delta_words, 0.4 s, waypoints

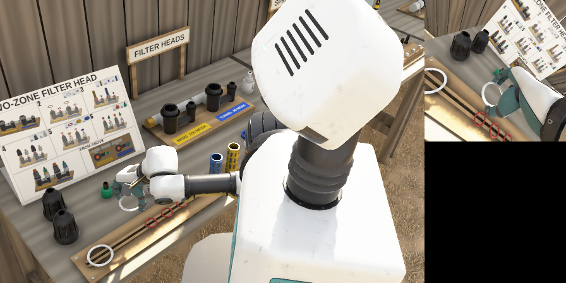R -168 901 793, 0 100 -1, -81 1 59, 61, tips 15 8 124, 24 84 125, 6 85 125, -10 41 62, -22 39 56. Base. Camera 987, 4 65 76, 100 -6 0

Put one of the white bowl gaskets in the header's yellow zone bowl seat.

R right 1 up 48 away 131 cw 16 close 15t500504500i500497500m500499500r500500500l500500500 B500500500
